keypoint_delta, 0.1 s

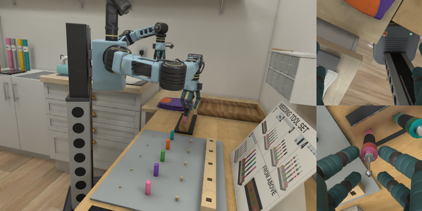R 178 319 1063, 0 100 0, 67 1 74, 21, tips 19 -19 131, 19 18 131, -19 18 131, -19 -18 131. L 16 167 1495, 0 100 0, 21 0 -98, 112, tips 19 66 131, 19 -66 131, -19 -66 131, -19 66 131. Base. Camera 466, 2 29 96, 100 -6 0

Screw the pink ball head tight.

R501500501510500503493500500t500504500i500497500m500496500r500504500 L500500500500500500500500500 B500500500
